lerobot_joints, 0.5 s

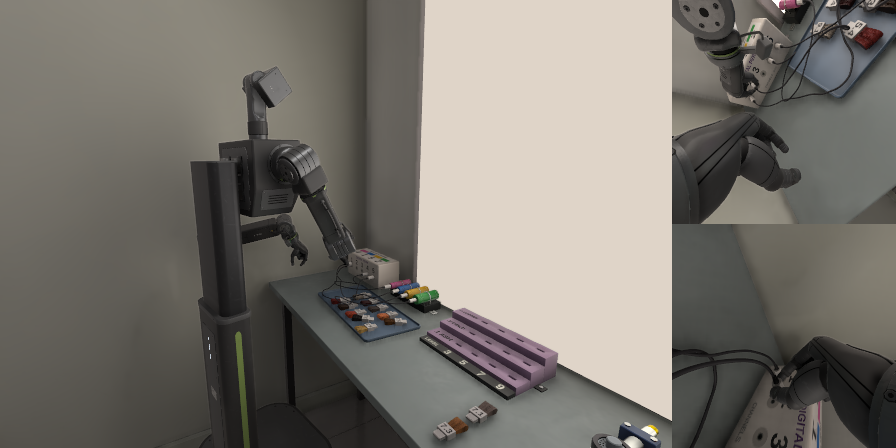R joints 27 2 -58 71 14 -36 -32, 516 107 87, 54 -7 -84, 19 98 4, 3, tips 13 28 105, 13 49 106, 6 38 53, -8 36 47, -18 35 43. L joints -26 18 -26 133 162 81 -170, 283 163 120, -11 32 -94, -95 24 20, 14, tips 13 -20 105, 13 -58 105, 6 -37 63, -9 -34 55, -18 -33 49. Torso joints 876. Base. Camera -474 -1055 574, 61 77 -19, 78 -63 -2
{"right_j1.pos": 27.4, "right_j2.pos": 2.4, "right_j3.pos": -57.6, "right_j4.pos": 71.1, "right_j5.pos": 14.3, "right_j6.pos": -36.0, "right_j7.pos": -32.0, "right_grip.pos": 4, "right_thumb_x.pos": 12.5, "right_thumb_y.pos": 28.0, "right_thumb_z.pos": 104.5, "right_index_x.pos": 13.2, "right_index_y.pos": 48.9, "right_index_z.pos": 105.8, "right_middle_x.pos": 5.9, "right_middle_y.pos": 38.1, "right_middle_z.pos": 52.6, "right_ring_x.pos": -8.1, "right_ring_y.pos": 35.5, "right_ring_z.pos": 47.1, "right_little_x.pos": -18.4, "right_little_y.pos": 35.1, "right_little_z.pos": 43.0, "left_j1.pos": -25.8, "left_j2.pos": 17.6, "left_j3.pos": -26.1, "left_j4.pos": 132.6, "left_j5.pos": 162.1, "left_j6.pos": 80.5, "left_j7.pos": -169.9, "left_grip.pos": 18, "left_thumb_x.pos": 12.5, "left_thumb_y.pos": -20.4, "left_thumb_z.pos": 104.7, "left_index_x.pos": 12.6, "left_index_y.pos": -57.9, "left_index_z.pos": 105.3, "left_middle_x.pos": 5.6, "left_middle_y.pos": -36.8, "left_middle_z.pos": 62.7, "left_ring_x.pos": -8.7, "left_ring_y.pos": -33.7, "left_ring_z.pos": 55.4, "left_little_x.pos": -18.3, "left_little_y.pos": -33.4, "left_little_z.pos": 49.5, "t1.pos": 875.9, "forward.pos": 0.0, "left.pos": 0.0, "turn_left.pos": 0.0}

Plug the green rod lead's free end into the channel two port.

{"right_j1.pos": 28.3, "right_j2.pos": -2.7, "right_j3.pos": -58.1, "right_j4.pos": 59.1, "right_j5.pos": 10.3, "right_j6.pos": -30.0, "right_j7.pos": -32.2, "right_grip.pos": 0, "right_thumb_x.pos": 14.5, "right_thumb_y.pos": 40.2, "right_thumb_z.pos": 100.6, "right_index_x.pos": 15.5, "right_index_y.pos": 35.9, "right_index_z.pos": 100.8, "right_middle_x.pos": 5.8, "right_middle_y.pos": 38.1, "right_middle_z.pos": 52.5, "right_ring_x.pos": -8.2, "right_ring_y.pos": 35.6, "right_ring_z.pos": 47.6, "right_little_x.pos": -18.1, "right_little_y.pos": 35.1, "right_little_z.pos": 42.9, "left_j1.pos": -25.8, "left_j2.pos": 17.6, "left_j3.pos": -26.1, "left_j4.pos": 132.7, "left_j5.pos": 162.1, "left_j6.pos": 80.5, "left_j7.pos": -169.9, "left_grip.pos": 17, "left_thumb_x.pos": 12.6, "left_thumb_y.pos": -20.5, "left_thumb_z.pos": 104.7, "left_index_x.pos": 12.6, "left_index_y.pos": -57.5, "left_index_z.pos": 105.2, "left_middle_x.pos": 5.5, "left_middle_y.pos": -36.9, "left_middle_z.pos": 62.8, "left_ring_x.pos": -8.7, "left_ring_y.pos": -34.0, "left_ring_z.pos": 55.0, "left_little_x.pos": -17.6, "left_little_y.pos": -33.5, "left_little_z.pos": 48.8, "t1.pos": 875.9, "forward.pos": 0.0, "left.pos": 0.1, "turn_left.pos": 0.0}
